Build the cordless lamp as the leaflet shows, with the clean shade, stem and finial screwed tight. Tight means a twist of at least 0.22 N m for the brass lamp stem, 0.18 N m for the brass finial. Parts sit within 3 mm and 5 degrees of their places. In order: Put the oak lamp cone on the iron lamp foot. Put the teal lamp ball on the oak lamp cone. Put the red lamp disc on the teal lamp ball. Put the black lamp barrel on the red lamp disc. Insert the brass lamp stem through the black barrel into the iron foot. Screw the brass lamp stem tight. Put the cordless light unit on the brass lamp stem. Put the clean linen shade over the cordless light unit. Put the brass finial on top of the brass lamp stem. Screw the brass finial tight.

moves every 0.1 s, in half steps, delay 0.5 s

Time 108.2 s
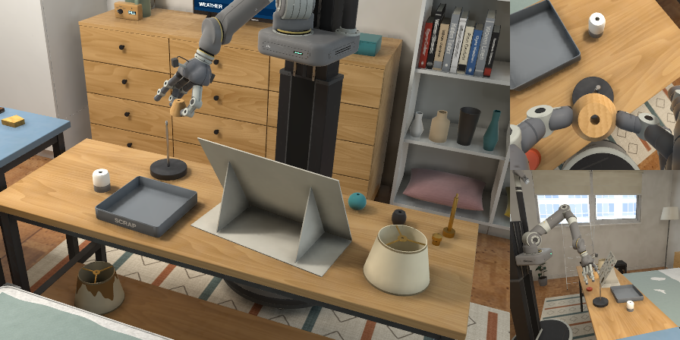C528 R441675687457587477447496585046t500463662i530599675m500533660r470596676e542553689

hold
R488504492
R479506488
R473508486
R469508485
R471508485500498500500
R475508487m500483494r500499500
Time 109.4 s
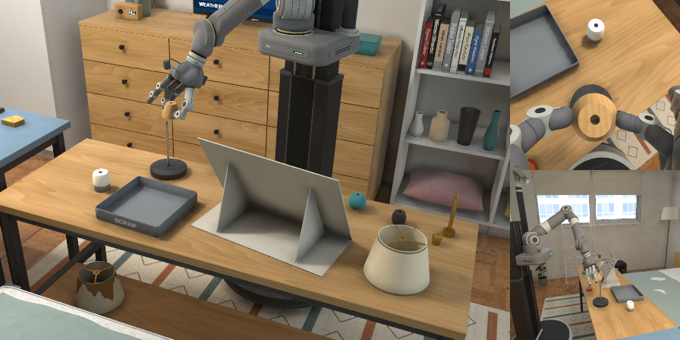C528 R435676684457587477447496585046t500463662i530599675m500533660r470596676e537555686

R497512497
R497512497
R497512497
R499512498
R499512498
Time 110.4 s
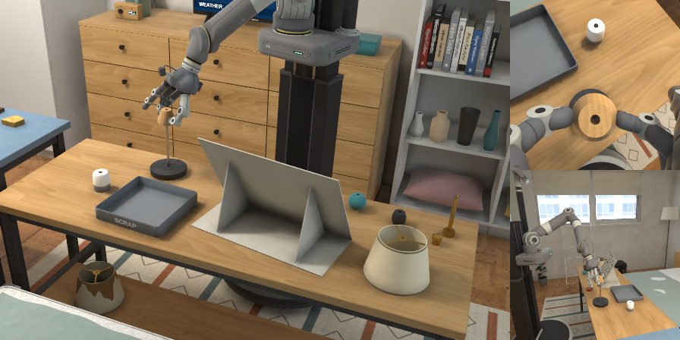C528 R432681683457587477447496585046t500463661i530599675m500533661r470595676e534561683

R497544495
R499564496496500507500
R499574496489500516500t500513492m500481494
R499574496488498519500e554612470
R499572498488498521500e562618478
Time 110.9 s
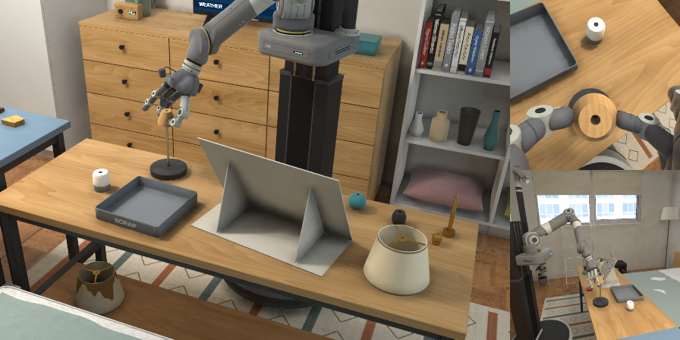C528 R432683683457587476447496584046t500463661i530599675m500533661r470595676e534562683

R499574498488500521500
R499578498488500521500
R499574498489498516500
R496564499
R499550498499500502500
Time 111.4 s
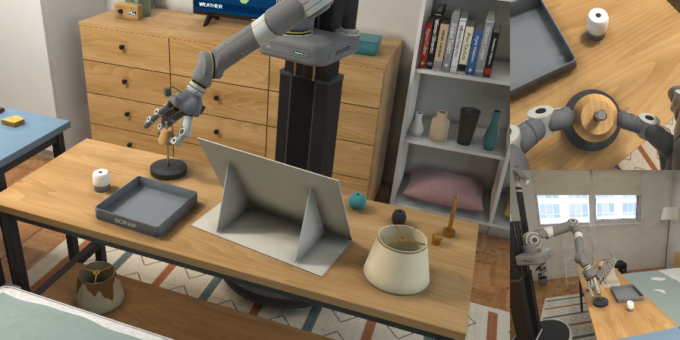C528 R432700683449581471446497584046t500465659i530599675m500534661r470595676e538584675

R499538498
R499524498
hold
hold
Rt500510496i500501499m500484495
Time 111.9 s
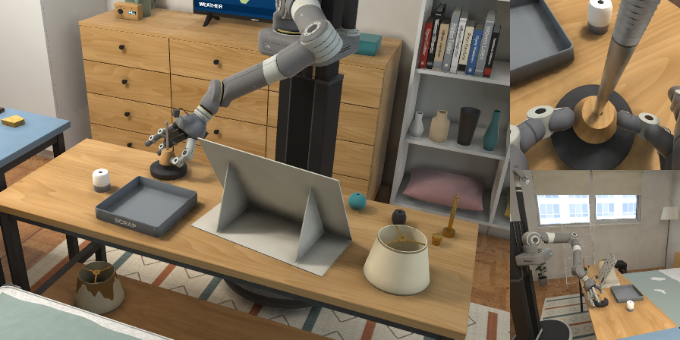C528 R432718683439571464446497584045t500465659i530599675m500533661r470595676e548616674

Rt500502506i500506496m500493505r500506497
Rt500479519i500513492m500517518r500514492
Rt500454519i500520486m500539519r500522487
Rt500448511i500519486m500552509r500519488
R498522493t500459503i500513490m500535500r500513491
Rt500479497r500509493
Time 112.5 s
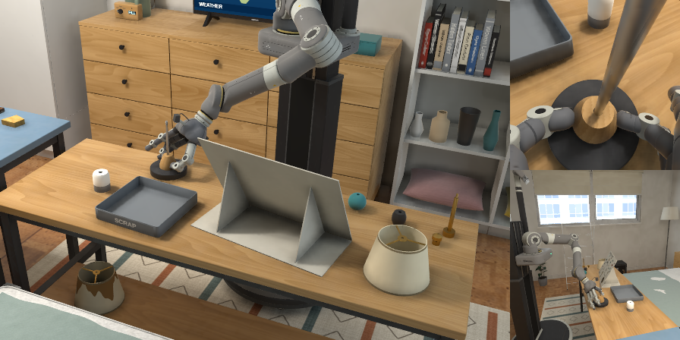C528 R432721683439571464446496584045t500465659i530599675m500533661r470595676e548619674

Rt500489496i500502498m500508498r500506495
Rt500494498r500504497
R501496498t500502498m500495499
R505472495t500510499m500488500
R519450493t500510499m500489499
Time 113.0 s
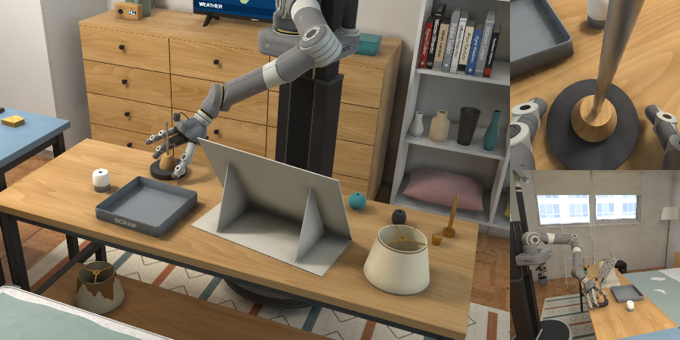C528 R431721682439571464446497584142t500418679i530623659m500583680r470618662e547620674

R542438485t500510499m500489499
R565440477t500508500m500489500
R581450471t500507500m500487500e617438536
R588464467t500506500m500487500e647474555
R595474467t500507500m500488500e660494573
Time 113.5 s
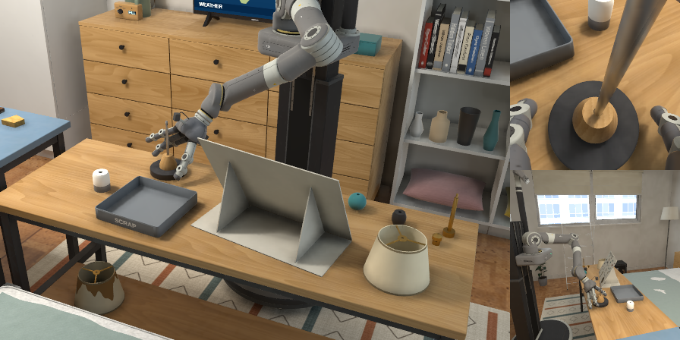C528 R432718682439571464446496584144t500415676i530624657m500582679r470625657e549617674

R595482467500498500500t500508499m500487500e654506586
R595488467503488497500t500508499m500488500e634512590
R595492467504480495500t500509500m500495500e611496586
R597496465504474493500t500509500m500496500
R597498465507472491500t500510500
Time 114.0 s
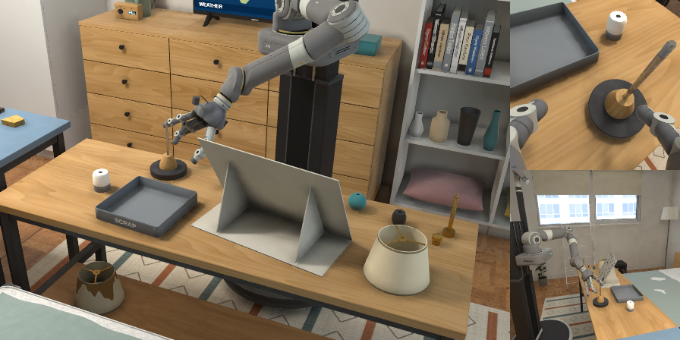C528 R451703676439571464446496584113t500427676i530625657m500563678r470625657e571602680

R595502467509470490500t500510500
R595502465512468489500t500499500m500498500
R595504465512466489500t500504500i500497503m500489499r500498501
R595506465512466489500t500505500i500500501m500499500r500499500
R595508465511466491500t500505500r500501499e522430546
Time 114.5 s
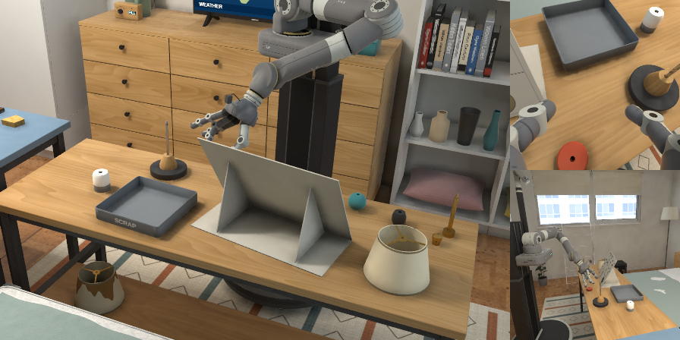C528 R478698668446573458436497576088t500438676i530625657m500550678r470625657e598601697

R595508465510466493500t500504500i500501499e524438548
R595510465505464495500e537464559
R597512465502464499500
R597512465501464498500m500501500
R597512465499464498500i500503497
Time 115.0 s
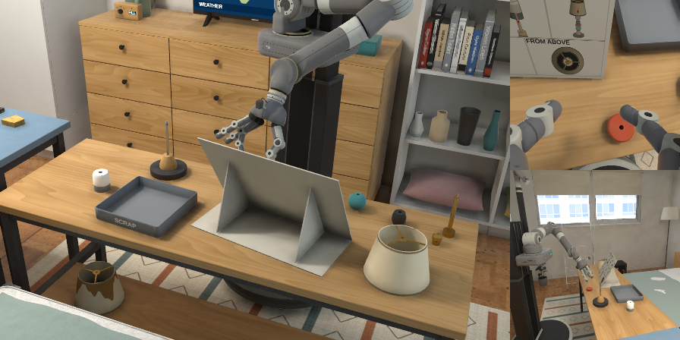C528 R505698659467582453416496553073t500446676i530624658m500543677r470623658e605588707

R595514467499466498500
R595516465501466498500
R595516467501468498500
R590516468501470498500e516474540
R583514472501474498500e508466531
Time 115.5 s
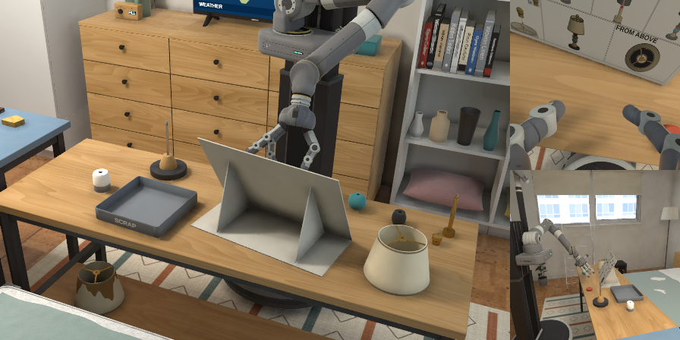C528 R533700650485585449403497522074t500450676i530623659m500547678r470625657e609581714

R572514473501478498500e512476532
R565514475500482500500e517488536
R556512479500484500500e515486534
R546510484499488498500e507476525
R535508485499490498500e499470516
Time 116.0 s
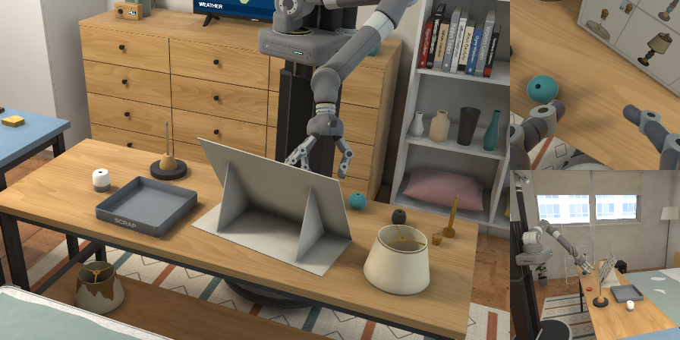C528 R560704641503585447400497491074t500450676i530622659m500547678r470625657e613581720

R526506489
R517506490500496500500
hold
hold
hold
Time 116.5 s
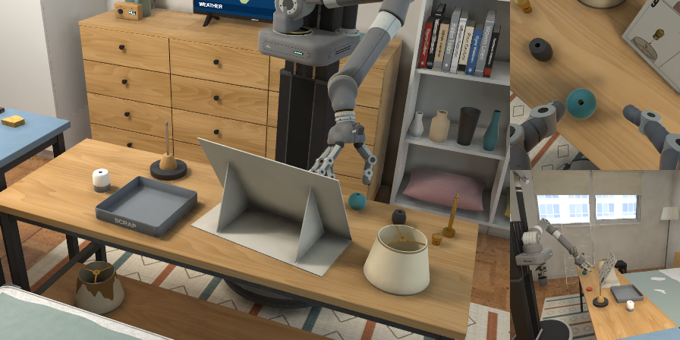C528 R577706636512585448403498475074t500450676i530622659m500547678r470625657e612579720

R499502498
R501508498i500502498m500499500
R501528498t500506499i500501499m500491499r500497502
R501546498t500501500i500502498m500499500r500499500
R501552496t500508499i500501499m500489499r500497502
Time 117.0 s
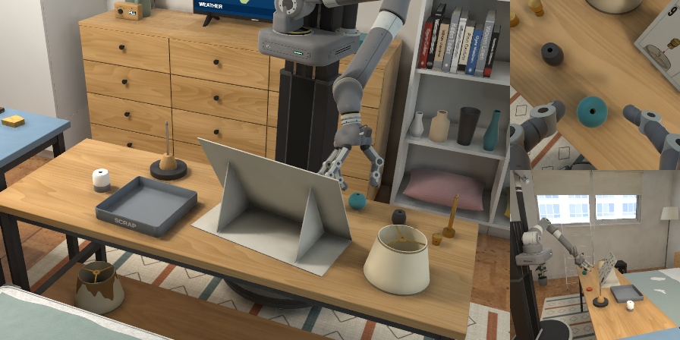C528 R582707634514585448404498471074t500450676i530622659m500547678r470625657e611578719

R501552496t500500501i500504496m500502501r500502499
R501544498
R501532498
R498516499t500499500m500503500
hold
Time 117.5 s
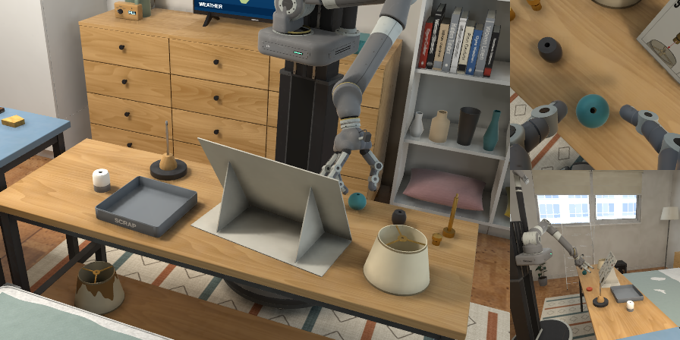C528 R582712634513585449404498471067t500452675i530621660m500543677r470623658e612583718

R499502498
hold
hold
hold
hold
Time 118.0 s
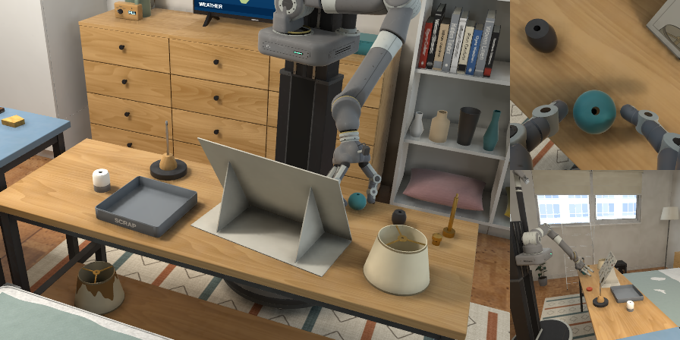C528 R582721634514585448404498471068t500453676i530621660m500544678r470625657e614592717

R501504498
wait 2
Rt500502500i500504497m500498500
Rt500510500m500490500
Rt500512500m500488500
Rt500512500m500488500
Rt500502499m500497499
Rt500507498i500497503m500489497r500498502
Rt500514496i500493506m500477493r500494505
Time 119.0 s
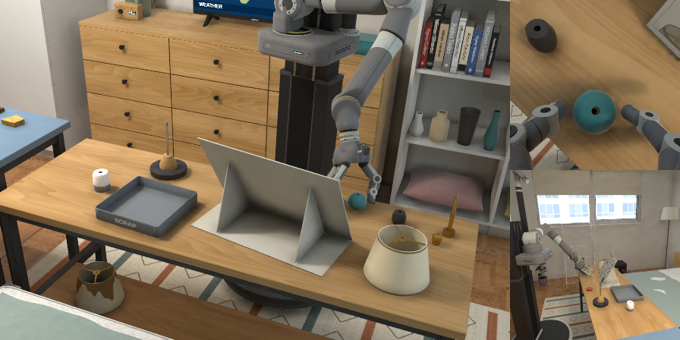C528 R582721634514585448404498471067t500453676i530623659m500544678r470625657e614592717

Rt500520495i500493506m500471491r500491508
Rt500519495i500492506r500492507
Rt500521495i500492506m500471491r500492506
Ri500492506r500493505
Ri500492505r500495503
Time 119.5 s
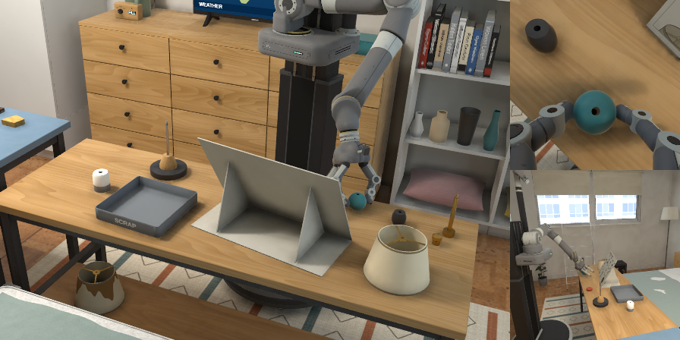C528 R582722634514585448404498471049t500462676i530623658m500535678r470624658e614592717

Ri500492505r500499501
hold
R498488499i500493504
R498470499500502500500
R484448504500508500500
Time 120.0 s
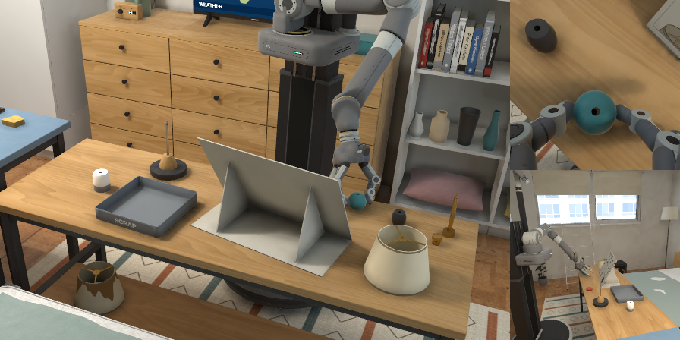C528 R582722634514585448404498471047t500463676i530611668m500534678r470608670e614592717

R464432510502514501500i500497501
R443428517502518499500
R425434522500522500500i500497501
R414444525500524500500i500496501r500501499
R409452528502526501500
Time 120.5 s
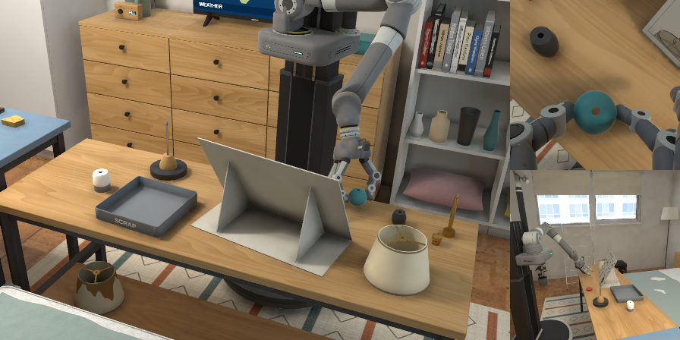C528 R582717634513584448404498473047t500463676i530601674m500534678r470607671e614589718

R404460529502526501500
R402464530500526500500
R402468530500528500500
R402470530500530500500
R402472530502530501500
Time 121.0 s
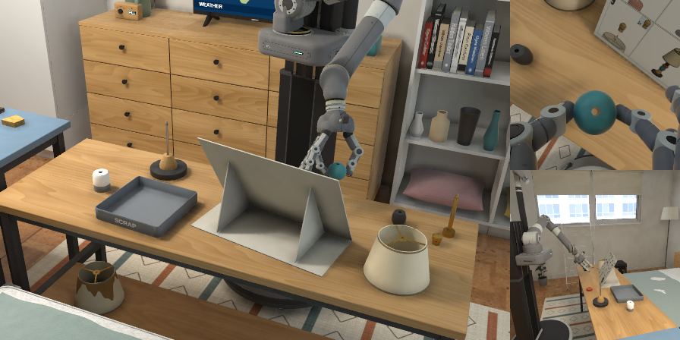C528 R563698641503585447400498492047t500463676i530595676m500534678r470605672e609571720

R402474528502530501500
R400476530499530502500
R399478532499530502500
R400478530500530500500
R400480530502528501500
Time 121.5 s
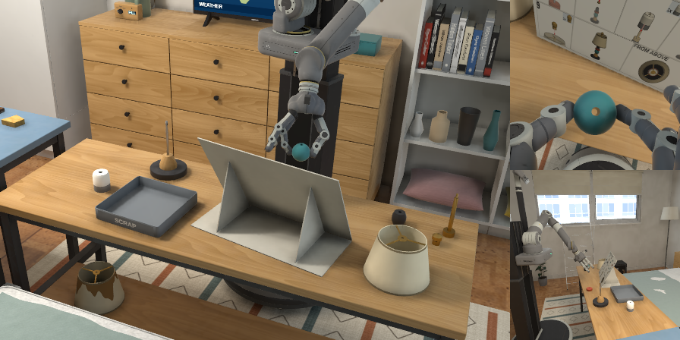C528 R536688650489585448402499519047t500463676i530594676m500534678r470603674e601561716

R398482529502530501500e466462503
R400482530500530500500e462462502
R398482531501528502500
R398484531501528502500
R398484529500526500500
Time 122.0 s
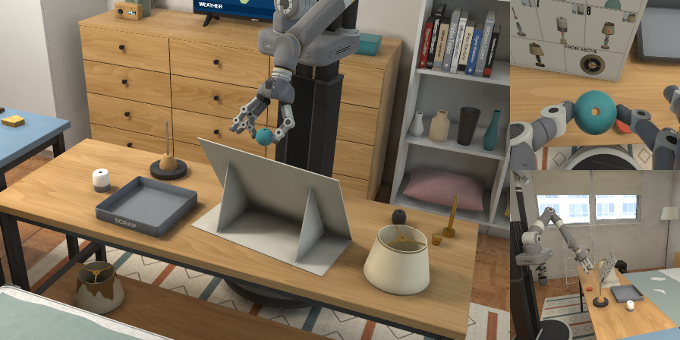C528 R508680659475585453411499546047t500463676i530594676m500534678r470603674e590554710

R398486529500526500500
R405488527502524501500
R414488525502520501500
R423490522499516502500e466474509
R430492519499514502500e472476511
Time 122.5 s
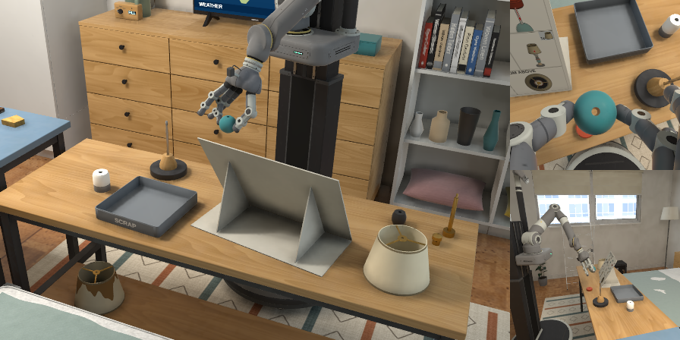C528 R480675669463585462427498568047t500463676i530594676m500534678r470603674e573549702

R442494515502512501500e484480514
R454494510502510501500e492482514
R464496508500508500500e498482514
R472498504e504482516
R483500501501502502500e513484518
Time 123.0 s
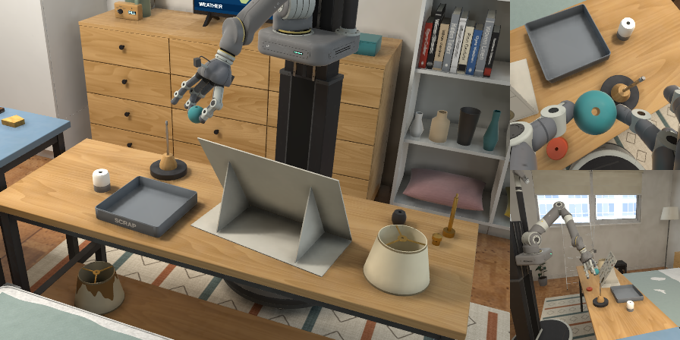C528 R456671677456585470441499581047t500463676i530594676m500534678r470603674e555546696

Re521482521
hold
R497502497
hold
hold
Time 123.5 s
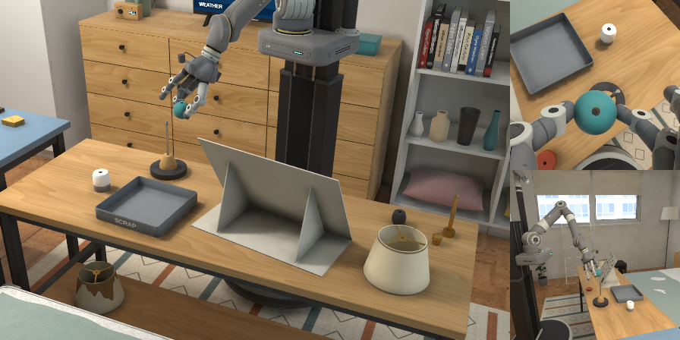C528 R446670680455585473447498585047t500463676i530594676m500534678r470603674e546545695

hold
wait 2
R484502499
R472504502
R463506506501500498500
R460506507
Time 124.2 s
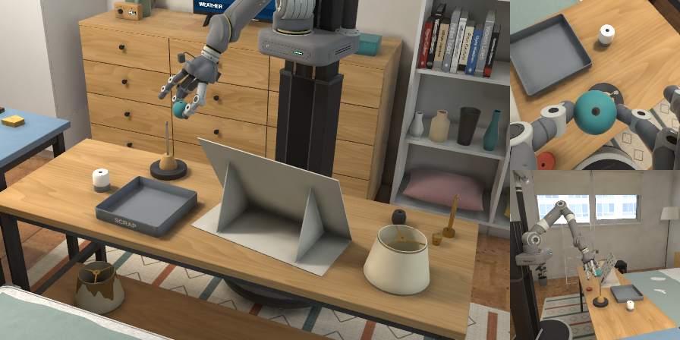C528 R446670680454585474447498585047t500463676i530594676m500534678r470603674e545545695

R462508508
R467508505
R475508501
R483508501
R487510501
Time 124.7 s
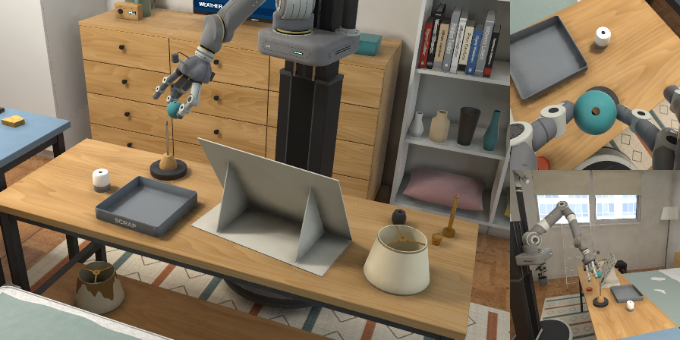C528 R440671682454585474447498585047t500463676i530594676m500534678r470603674e541546693

R492510498
R497510495
R499510496
R497510497
R497512497
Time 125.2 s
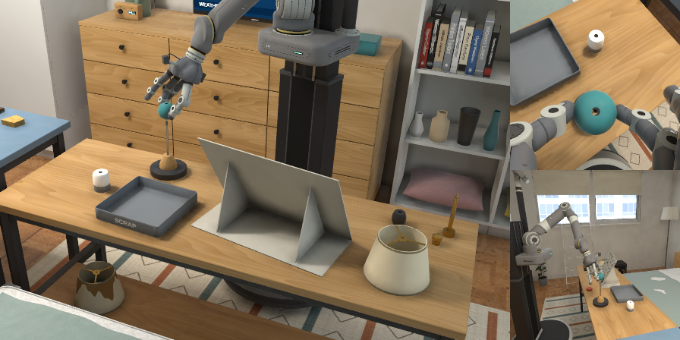C528 R434673684454585474447498585047t500463676i530594676m500534678r470603674e535549690

R497514497
R499512498
R499508498
hold
hold
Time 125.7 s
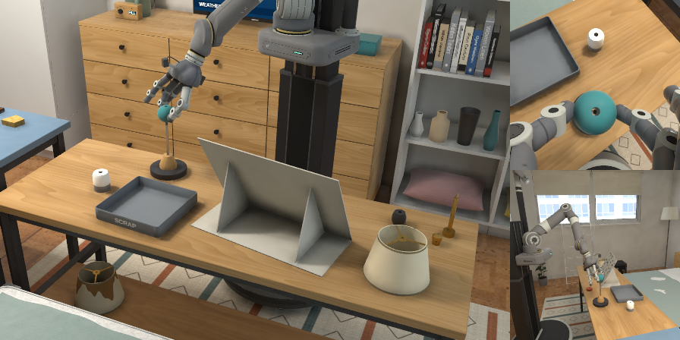C528 R433675683454585474447498585047t500463676i530594676m500534678r470603674e534552689

R497502497
R497506497
R497522497
R497540497
R497556497
R499568498
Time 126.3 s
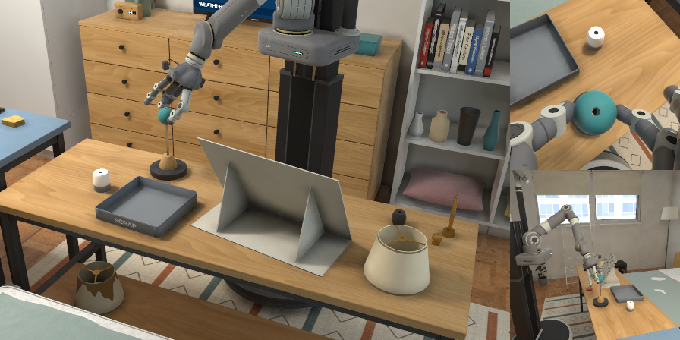C528 R433677683454585474447498585047t500464676i530594676m500534678r470603674e534554687

R499574498
R499574498
R499564498
R499552498
R499540498
